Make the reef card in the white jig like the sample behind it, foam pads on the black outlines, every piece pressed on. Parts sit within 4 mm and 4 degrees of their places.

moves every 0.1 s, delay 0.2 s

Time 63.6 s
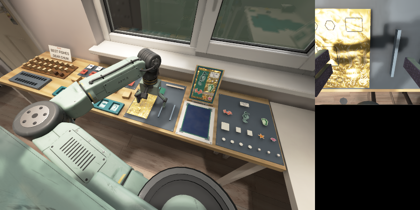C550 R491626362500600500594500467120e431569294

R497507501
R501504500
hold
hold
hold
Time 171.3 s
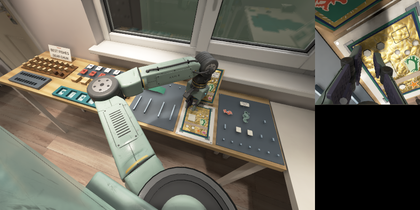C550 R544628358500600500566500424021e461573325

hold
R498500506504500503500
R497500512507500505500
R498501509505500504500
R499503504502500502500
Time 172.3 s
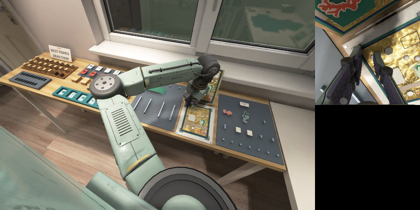C550 R544629362495600507565509425021e463572326

hold
hold
R499498500
R500492500500501500500e501491500
R503486498500505500500e503489501
R507482495500510500508
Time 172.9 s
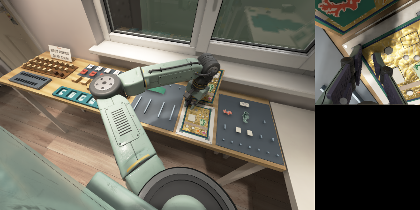C550 R543628362495600506565508425021e463572326

R512485491499518500500
R516489488499525500500
R521494485499530499500
R523496484499533499500e509499505
R523499483499534500500e511499506
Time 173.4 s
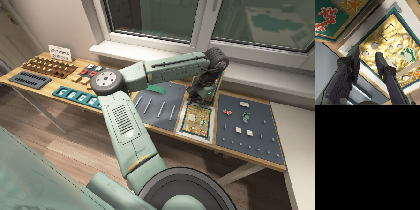C550 R549621357497600507539508408029e465568327

R523500483499535500500e514501507
R523500483499535500500e513504507
R522500484499534500500e515503507
R523500484499535500500e516502507
R523500484498535500500
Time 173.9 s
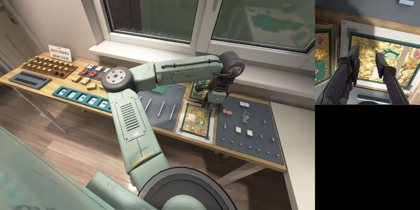C550 R563620348501600506472506404029e473569331

R523500483498535501500
R523500483499535501500
R523500483499535500500e522502507
R523500484499535500500e521498506
R523501484500534501500
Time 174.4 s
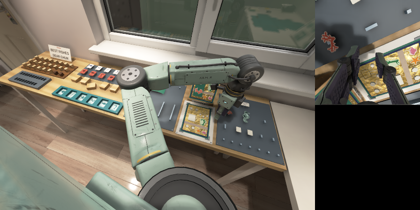C550 R574620340502600502424503435029e482570335

R523501484500535501500
R523499484500535501500
R522501484500534501500
R521503485500531501500e524499503
R519504486500528501500
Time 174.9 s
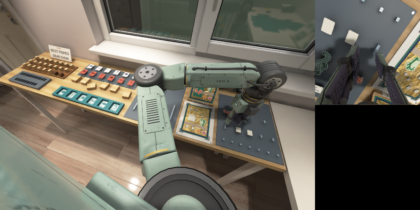C550 R587621331501600500400501498029e497571338

R514506490500521500500
R509509494500514500500
R504511497500507500500
R501511499
R500509500
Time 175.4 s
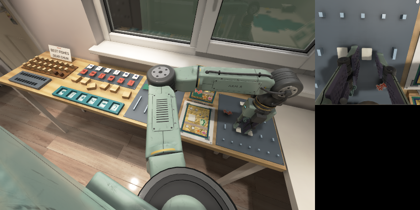C550 R593624326500600500405500532029e505572339

R500506500
R500503500
hold
hold
R500500500500500500489
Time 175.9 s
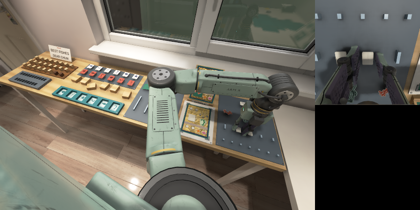C550 R594627326500600500405500533029e505574339

hold
hold
hold
R500499500
R500495500
R500491501
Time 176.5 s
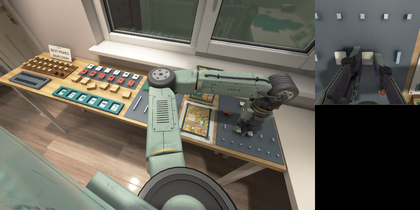C550 R593627326500600500405500533020e505574339

R497488503500496500500
R493487506500490500500
R487489511500482500500e484492499
R483492515500475500500e481491498
R479495519500470500500e477494497
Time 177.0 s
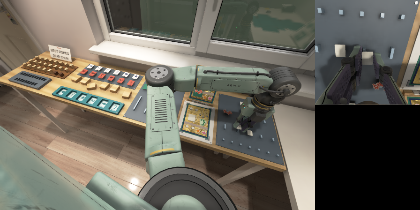C550 R591622328500600500402500519020e502572339

R477498520499468500500e475497496
R476499521499466500500e476500496
R476499521500466501500e476499495
R476500521500465501500e478498495
R476502520500466500500e477499494
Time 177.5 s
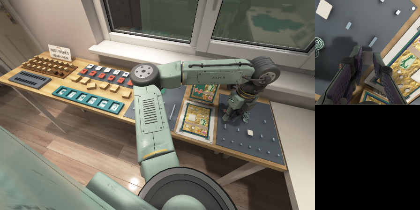C550 R580620338500600499405500467020e492570337

R476499521501466500500
R476503520500467500500
R479504519500469500500
R481507517500472501500
R486512513500479501500e489502496
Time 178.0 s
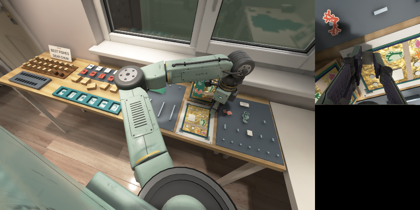C550 R567621349501600500442500418020e480570334

R490516509500486500500
R495515504500493500500
R498512501
R500509500
R500506500
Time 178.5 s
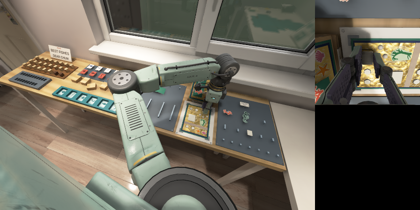C550 R562627354500600499468499405020e474572332

hold
hold
hold
R500500500500500500507
hold
hold
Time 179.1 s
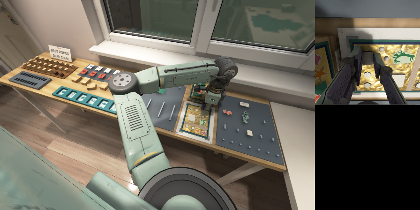C550 R562629354500600500467500405020e474574332

hold
R500499500
R500495500
R500494500
hold
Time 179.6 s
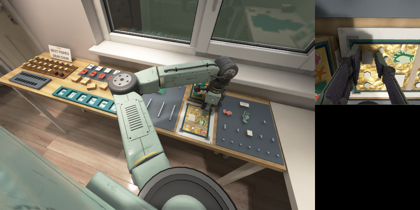C550 R562629353500600500467500405027e474573332

hold
hold
R503500507505500499500
R505500512509500497500
R504501509
R501503504503500499500
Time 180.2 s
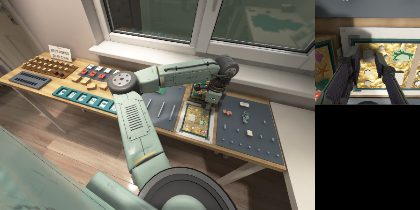C550 R562628355501600504467504406027e474573332

R500505501
R500506500
R500506500
hold
hold
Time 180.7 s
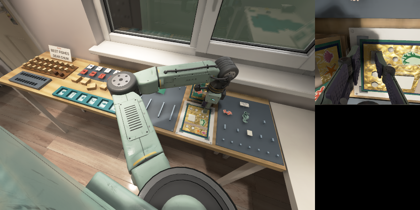C550 R563629357503600509468509406027e474574332

hold
hold
R500498500
R501492500
R507486497
R514482493500500500509e511486504
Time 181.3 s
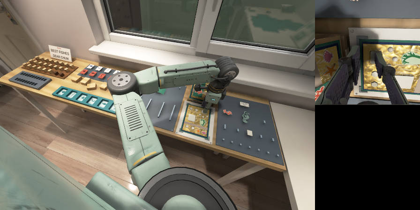C550 R563628357503600508468509406027e474574332

R525485489e523487508
R535489488499500500500e531490510
R544494491
R548498496499500500500
R552498503499500500500
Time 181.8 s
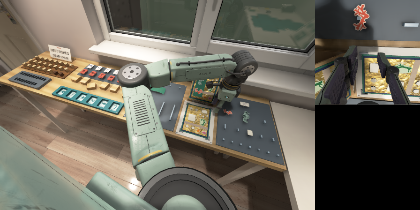C550 R575620353503600508467508406036e483568335

R552500508499500500500
R549501513e552498503
R547501517500500500500e548496499
R543503520500500500500e548499497
R539506520e544504495
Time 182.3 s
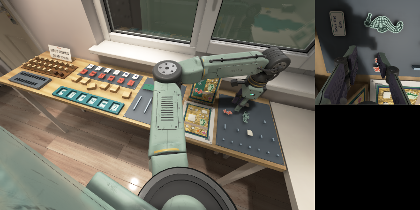C550 R601621356502600505467505406036e509568339

R529509516500500499500e531503495
R518512511
R508512507
R502511503
R500509501
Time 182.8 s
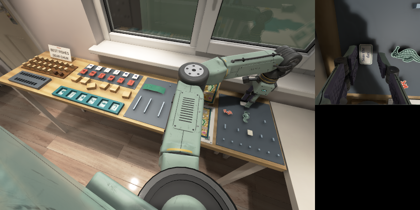C550 R617624364501600504468504406036e529568337

R500506501
hold
hold
hold
R499500500
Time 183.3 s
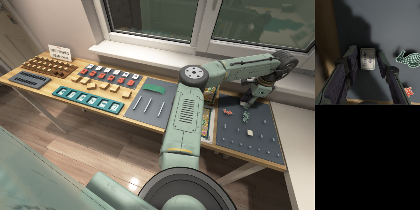C550 R617627364502600505468505406036e530570337

R498500500500500500488
hold
hold
hold
hold
R500496499
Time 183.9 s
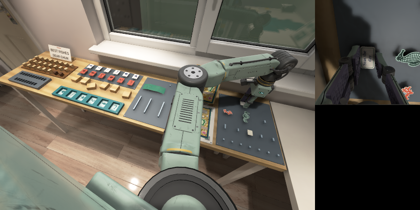C550 R617627364502600505468505406026e529571337

R499491499
R494487497
R486486494
R476487489499500501500
R466490485e466495505
R459495483498500500500e456496504
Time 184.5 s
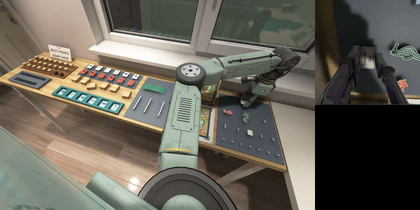C550 R614623363502600505468505406026e526569337

R453498483498500500500
R450500485
R450499488498501501500
R448501492e450502493
R449502496498500501500e454501491
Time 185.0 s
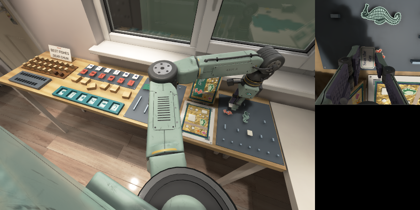C550 R593620355502600503467504406026e503568339

R451505500498500502500e456502489
R458507502498500501500
R468513504
R479515504499500501500
R489516502
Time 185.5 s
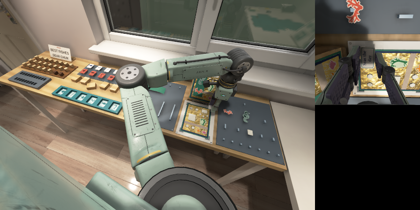C550 R567621353501600501467501406026e479569334

R496513501
R499509500
R500505500
R501502500
hold
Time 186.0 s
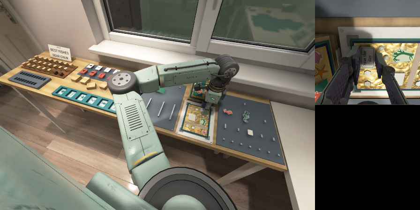C550 R561628354500600500467500406026e474573332

hold
R500500500
hold
hold
R500500500500500500504
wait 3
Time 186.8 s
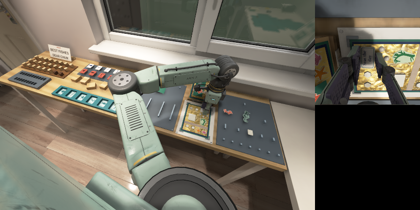C550 R561628354500600500467500406030e474573332

R500498500
R500495500
R500494500
R500496500
hold
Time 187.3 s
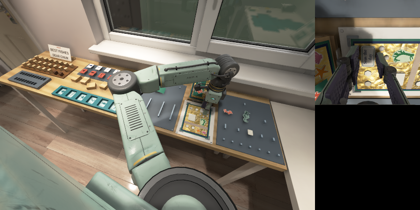C550 R562627354500600500467500406030e474573332

hold
R502500507504500498500
R505499512508500497500e497497499
R504501509506500498500e497497499
R502504503503500499500
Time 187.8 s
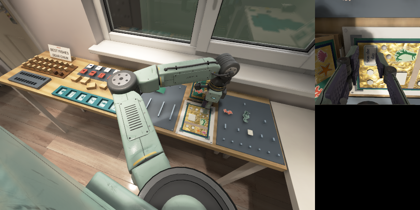C550 R562627356502600506467506406030e474573332

R500507500
R500505500
R500505500
R500505501
hold
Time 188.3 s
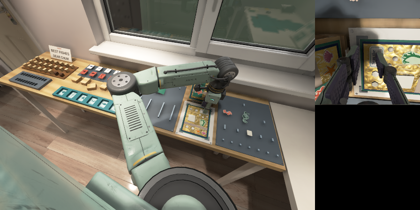C550 R563629357503600508467509406030e474574332

hold
hold
R500499500
R499492501
R493486501
R484483501500500500532
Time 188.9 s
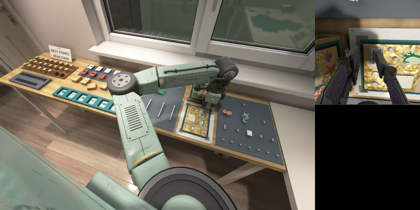C550 R563628357503600508467508406030e474574332

R473486503e478491489
R463490507499500500500
R455494510498500501500
R452497513498500501500
R452500517498500501500e471500480
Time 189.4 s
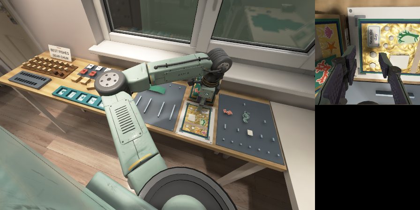C550 R552621359503600508467508406045e465570327

R452501521e476500482
R453501524498499501500e480500484
R455500526e486500488
R457501529499500501500e489500490
R459500532499500501500e495498495
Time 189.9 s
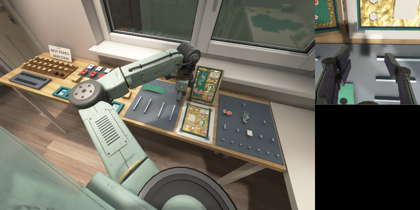C550 R527621368502600504467505406062e451572317

R460500535499500501500e498498498
R462500536499500501500e503499503
R467502535499500501500e507499507
R472506532e508501507
R480509525500500501500
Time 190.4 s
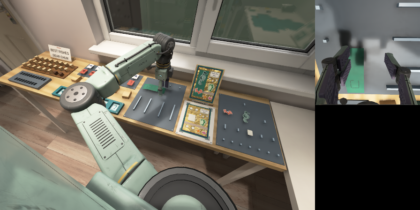C550 R505621385501600501467501405062e448571315

R488511516
R495510509
R498512503
R500510501
R501506500
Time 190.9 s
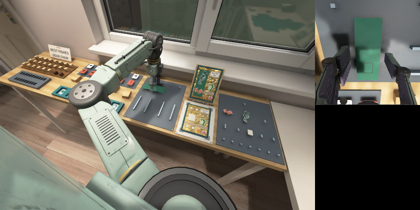C550 R496624396500600500467500405062e451572318

hold
R500501499
hold
hold
hold
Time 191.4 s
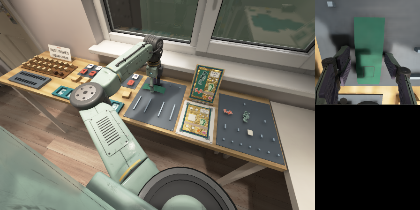C550 R496627396500600500467500405062e451573318

R500500500500500500484
hold
hold
hold
hold
hold
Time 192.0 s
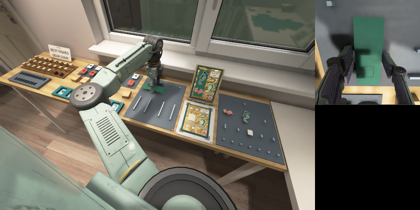C550 R495627396500600500467500405049e451574318

R501498501
R500493500
R503486497500502500500
R507479492500507500500e498487498
R515476484500514500500
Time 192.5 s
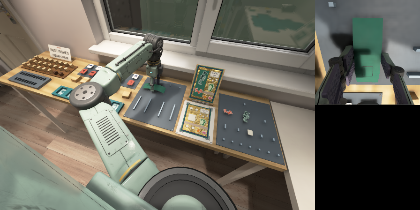C550 R496624396500600500467500406048e451572318

R522480475500521500500
R530488468499527500500
R534493464499531500500e497498497
R536496461499534500500e498498498
R536499460499535500500e500500500
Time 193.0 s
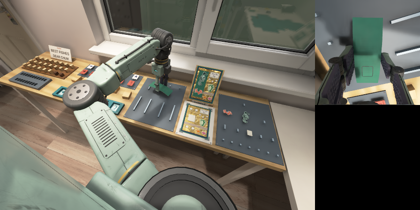C550 R509617382500600500433500426048e449569316

R536500461499535500500e502501502
R536501461499534499500e503503503
R537500460499535499500
R537501460499535500500
R535503463499532500500
